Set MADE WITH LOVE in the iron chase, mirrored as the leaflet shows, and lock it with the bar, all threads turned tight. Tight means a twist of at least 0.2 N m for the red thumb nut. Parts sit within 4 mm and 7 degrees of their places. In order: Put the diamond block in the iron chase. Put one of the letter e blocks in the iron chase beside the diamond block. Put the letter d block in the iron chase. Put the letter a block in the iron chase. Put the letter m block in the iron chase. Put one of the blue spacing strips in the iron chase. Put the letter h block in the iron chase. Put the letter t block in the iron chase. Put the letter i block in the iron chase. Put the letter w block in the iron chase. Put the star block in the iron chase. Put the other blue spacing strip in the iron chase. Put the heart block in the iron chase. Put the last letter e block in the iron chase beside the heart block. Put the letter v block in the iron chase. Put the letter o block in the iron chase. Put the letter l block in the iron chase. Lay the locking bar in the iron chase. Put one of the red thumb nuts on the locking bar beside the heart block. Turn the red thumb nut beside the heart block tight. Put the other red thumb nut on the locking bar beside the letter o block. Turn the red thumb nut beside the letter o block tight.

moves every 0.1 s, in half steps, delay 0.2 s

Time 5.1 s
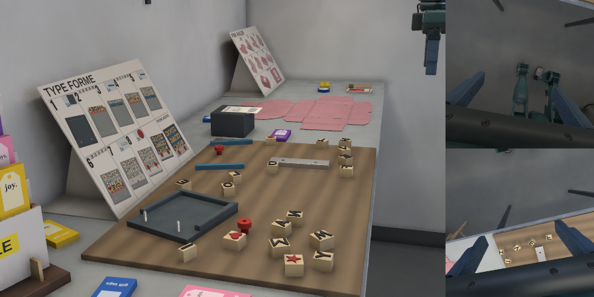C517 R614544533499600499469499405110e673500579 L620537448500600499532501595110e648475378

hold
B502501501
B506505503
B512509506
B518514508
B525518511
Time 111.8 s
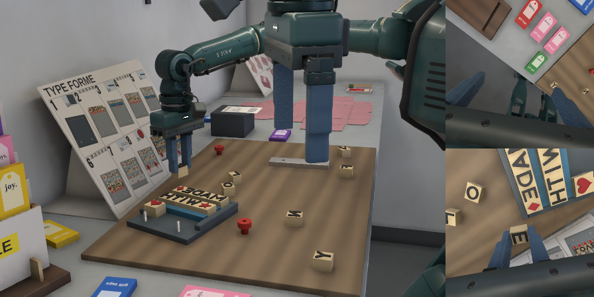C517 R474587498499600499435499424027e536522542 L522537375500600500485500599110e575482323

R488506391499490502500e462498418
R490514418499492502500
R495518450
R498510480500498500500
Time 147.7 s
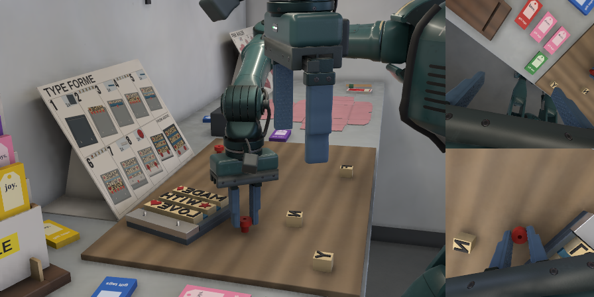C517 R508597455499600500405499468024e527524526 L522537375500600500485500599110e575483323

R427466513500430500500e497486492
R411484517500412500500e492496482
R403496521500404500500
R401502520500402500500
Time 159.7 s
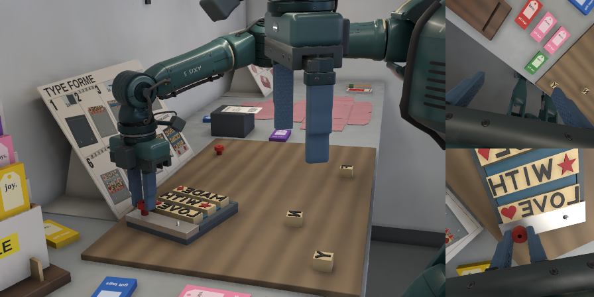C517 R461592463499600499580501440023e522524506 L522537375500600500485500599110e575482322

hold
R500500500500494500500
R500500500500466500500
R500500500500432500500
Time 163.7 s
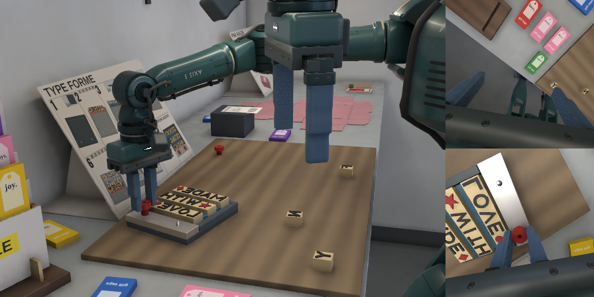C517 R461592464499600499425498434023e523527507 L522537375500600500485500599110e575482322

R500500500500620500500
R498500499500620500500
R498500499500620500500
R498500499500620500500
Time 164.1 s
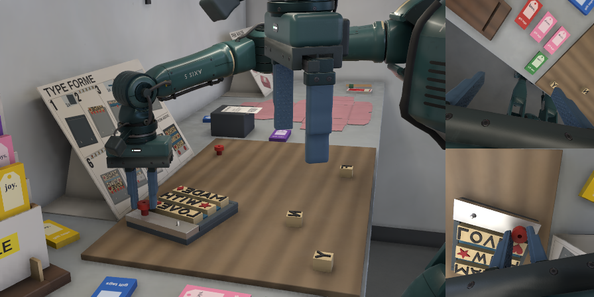C517 R461592464499600499401499516023e523527507 L522537375500600500485500599110e575482322

R498500499500620500500
R498500499500620500500
R498500499500620500500
R498500499500618500500
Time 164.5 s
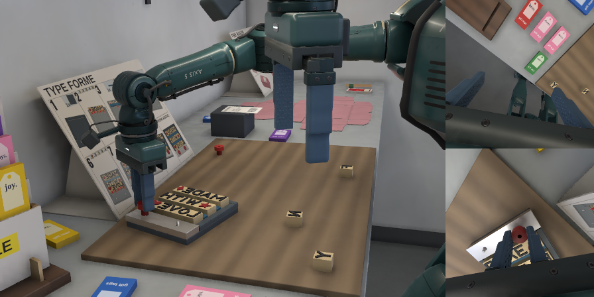C517 R461592464499600499450500587023e523527507 L522537375500600500485500599110e575482322

R498500499500620500500e500490496 Le502500501
R498500499500620500500
R497500501500618500500
R497500501500620500500
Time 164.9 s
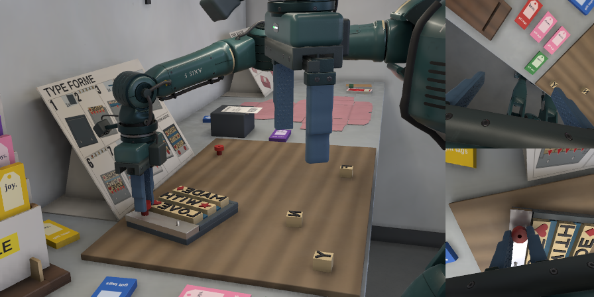C517 R461592463499600499536501593023e522526507 L522537375500600500485500599110e575482323

R497500501500620500500
R497500501501620498500
R499500502501620498500
R499500502500616500500
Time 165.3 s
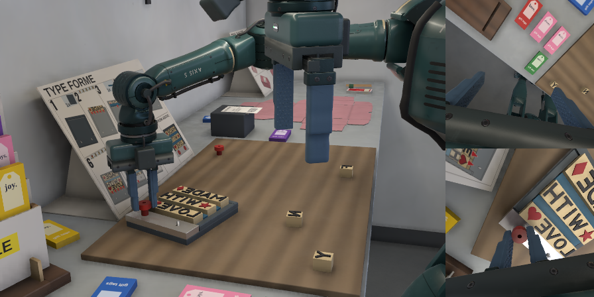C517 R461592463499600499595502531023e522525506 L522537375500600500485500599110e575482323

R499500502500606500500
R500500500500586500500
R500500500500550500500
R500500500500518500500
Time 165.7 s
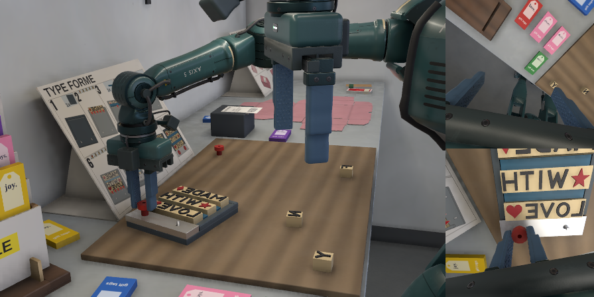C517 R461592463499600499588501453023e522524506 L522537375500600500485500599110e575482323

hold
hold
R500500500500500500510
R500500500500500500509
hold
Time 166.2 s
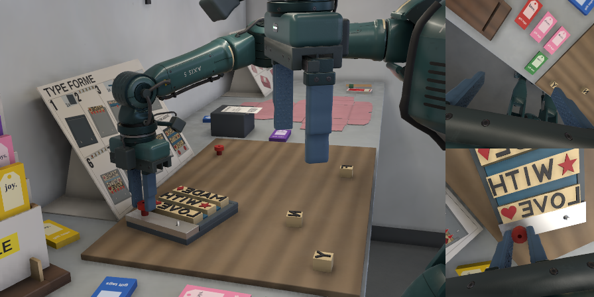C517 R461592463499600499580501440023e522524506 L522537375500600500485500599110e575482323

hold
R500500500500482500500
R500500500500448500500
R500500500500416500500
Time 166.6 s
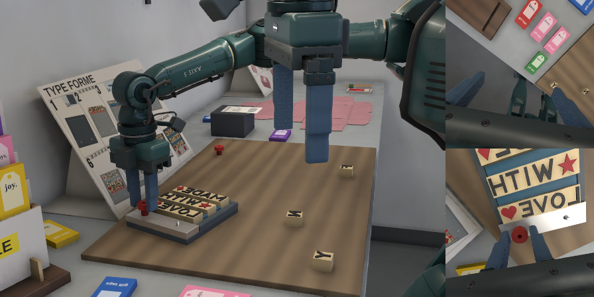C517 R461592463499600499580501440032e522524506 L522537375500600500485500599110e575482323

R499500502500396500500
R499500502500384500500
R500500500500380500500
R500500500500380500500
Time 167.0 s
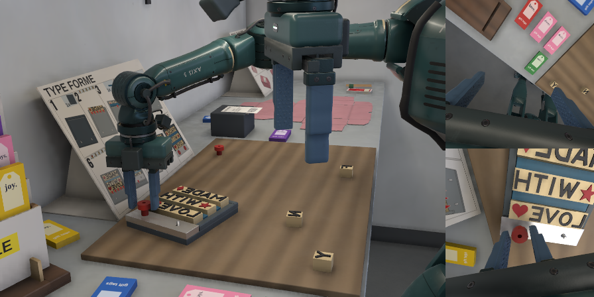C517 R461592463499600499600501491032e522525506 L522537375500600500485500599110e575482323

R500500500500382500500
R500500500500382500500
R500500500500380500500
R500500500500380500500
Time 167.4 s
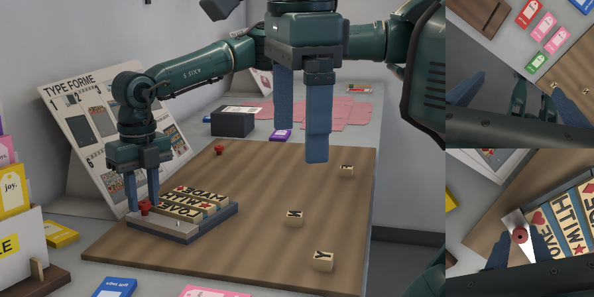C517 R461592464499600499570501571032e522526506 L522537375500600500485500599110e575482323

R500500500500380500500
R500500500500380500500
R500500500498380499500
R500500500498380499500
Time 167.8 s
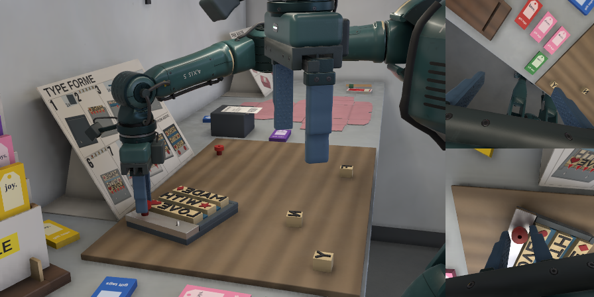C517 R461592464499600500489500599032e522527506 L522537375500600500485500599110e575482323

R500500500499380502500
R500500500499380502500
R500500500500382500500
R500502500500382500500
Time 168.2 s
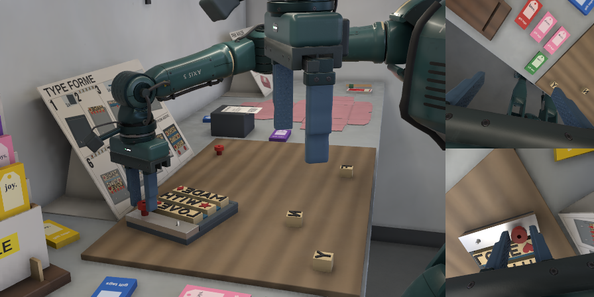C517 R461592464499600499416499554032e523527507 L522537375500600500485500599110e575482323

R501502498500380500500
R500500500500380500500
R500498500500380500500
R500500500500382500500
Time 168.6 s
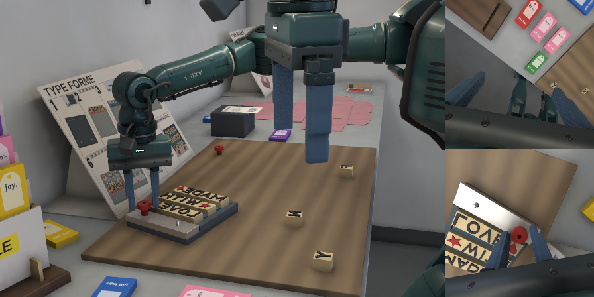C517 R461592464499600499405499469032e523528507 L522537375500600500485500599110e575482323

R500500500500380500500
R500500500500388500500
R500500500500402500500
R500500500500432500483
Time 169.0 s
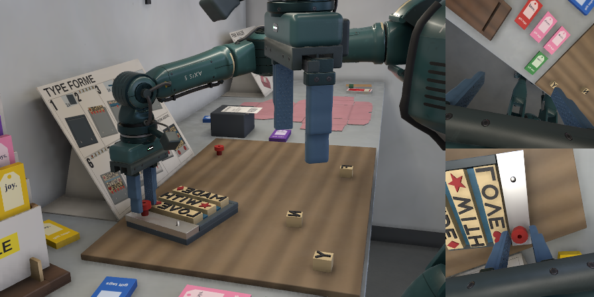C517 R461592463499600499464499407032e523529507 L522537375500600500485500599110e575482323

R500500500500468500500
hold
hold
hold
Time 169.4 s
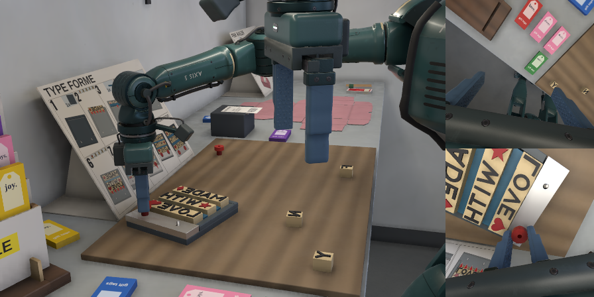C517 R461592463499600499515499401024e523529507 L522537375500600500485500599110e575482323

hold
R500500500500518500500
R500500500500552500500
R500500500500584500490
R500500500501604498500e500492496
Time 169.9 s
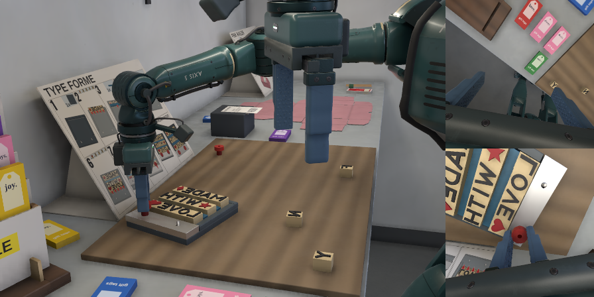C517 R461592463499600499505499400023e523529507 L522537375500600500485500599110e575482323

R500500500501616498500
R500500500500618500500
R500500500500620500500
R500500500500620500500
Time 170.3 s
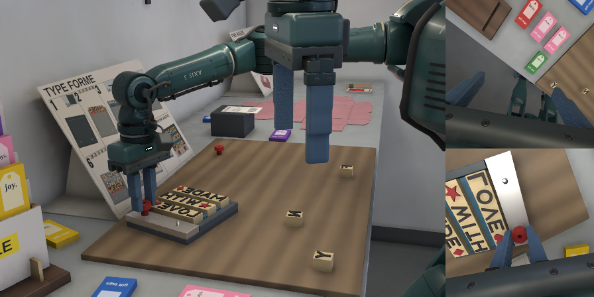C517 R461592464499600499433499426023e523528507 L522537375500600500485500599110e575482323

R500500500500620500500
R498500499500620500500
R498500499501620498500
R498500499500620500500
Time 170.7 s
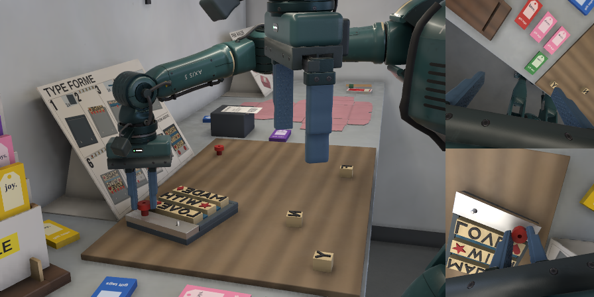C517 R461592464499600499400499505023e523528507 L522537375500600500485500599110e575482323

R498500499500620500500
R498500499500618500500
R498500499500620500500
R498500499500620500500e499492497
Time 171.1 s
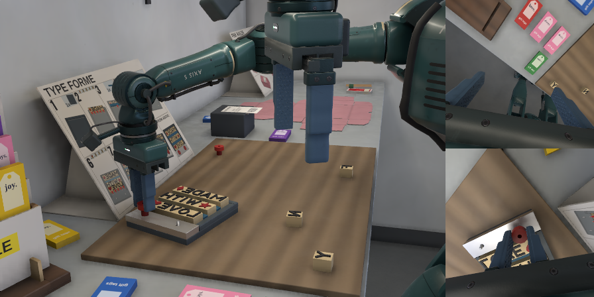C517 R461592464499600499441500580023e523527507 L522537375500600500485500599110e575482323

R498500499500620500500
R498500499500620500500
R498500499500620500500
R498500499500620500500
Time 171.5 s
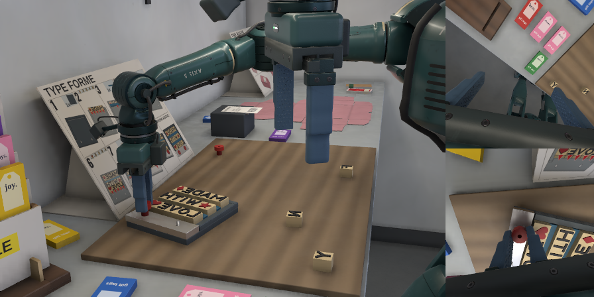C517 R461592463499600499525501597023e522526507 L522537375500600500485500599110e575482323

R498500499500618500500
R497500501500620500500
R499500502501620498500
R499500502501620498500
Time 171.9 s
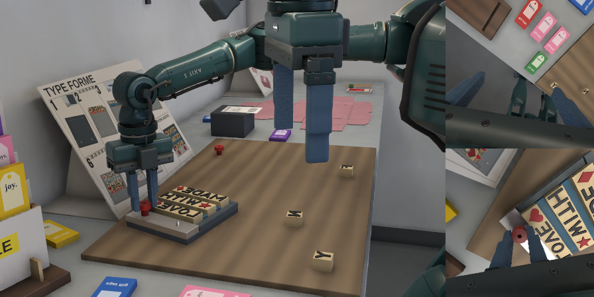C517 R461592463499600499591502542023e522526507 L522537375500600500485500599110e575482323

R500500500501612498500
R500500500501598498500e500492494
R500500500500570500500
R500500500500534500500
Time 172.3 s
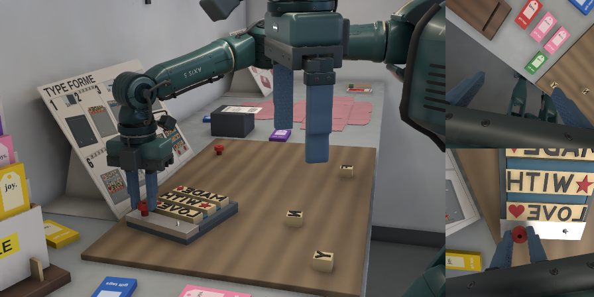C517 R461592463499600499592501460023e522525506 L522537375500600500485500599110e575482323

hold
hold
R500500500500500500510
R500500500500500500509
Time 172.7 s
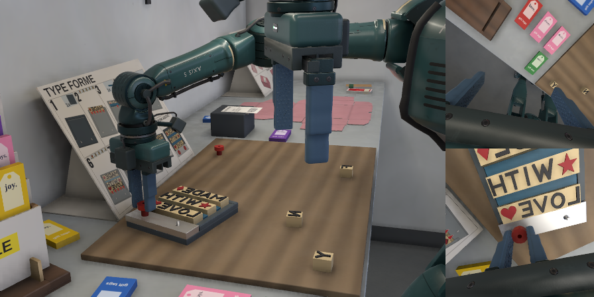C517 R461592463499600499580501440023e522524506 L522537375500600500485500599110e575482323

hold
hold
R500500500500494500500
R500500500500470500500
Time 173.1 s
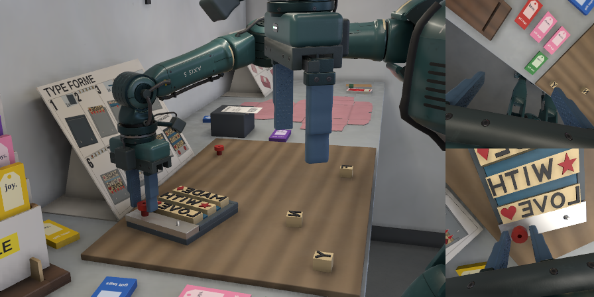C517 R461592463499600499580501440032e522524506 L522537375500600500485500599110e575482323

R500502500500440500500
R499502502500414500500
R500500500500396500500
R500498500500390500500
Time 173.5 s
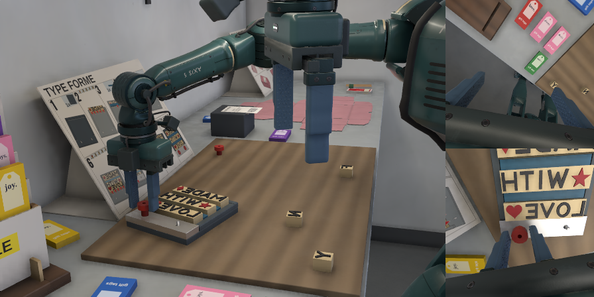C517 R461592463499600499595501467032e522524506 L522537375500600500485500599110e575482323

R500500500500388500500
R500500500500388500500
R500500500500386500500
R500500500500388500500
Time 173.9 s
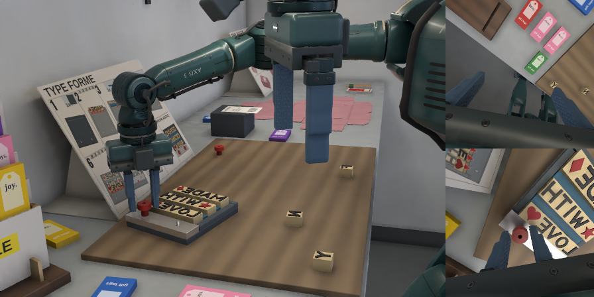C517 R461592463499600499589501546032e522525506 L522537375500600500485500599110e575482323

R500500500500388500500
R500500500500386500500
R500500500500386500500
R500500500500388500500
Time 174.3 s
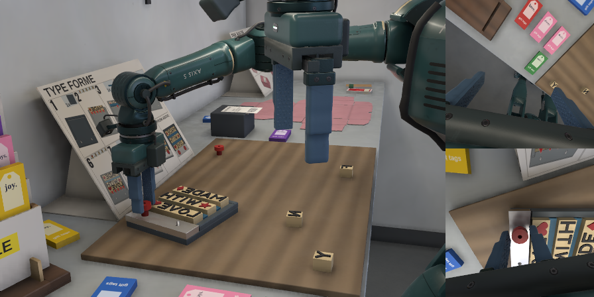C517 R461592463499600499525501597032e522526506 L522537375500600500485500599110e575482323

R500500500500388500500
R500500500500388500500
R500500500498388499500
R500500500498388499500
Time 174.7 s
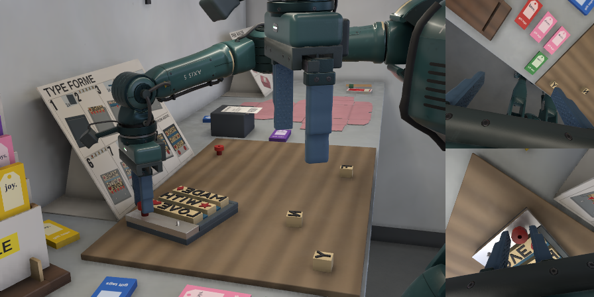C517 R461592463499600500445500583032e522527506 L522537375500600500485500599110e575482323

R499500502500388500500
R500500500499388502500
R501500498500386500500
R500500500500388500500
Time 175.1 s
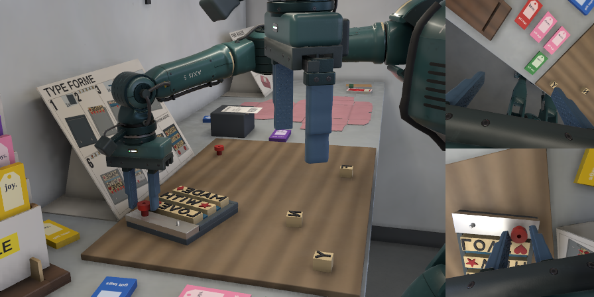C517 R461592464499600500401499516032e522528507 L522537375500600500485500599110e575482323

R500500500500390500500
R500500500500404500500
R500500500500424500483
R500500500500456500500
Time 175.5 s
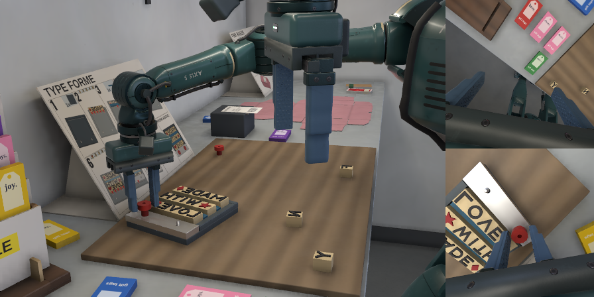C517 R461592464499600499421499439032e523528507 L522537375500600500485500599110e575482323

R500500500500484500500
hold
R500500500500506500500
R500500500500532500500
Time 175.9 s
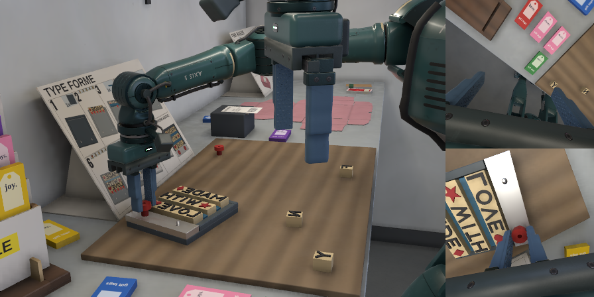C517 R461592464499600499441499420023e523528507 L522537375500600500485500599110e575482323

R500500500500562500500
R500500500500590500500
R500500500500608500500e499490497
R500500500500614500500
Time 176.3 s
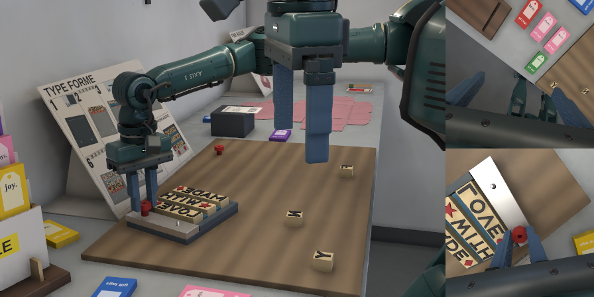C517 R461592464499600499419499442023e523528507 L522537375500600500485500599110e575482323

R498500499500616500500
R498500499500618500500
R498500499500618500500
R498500499500616500500
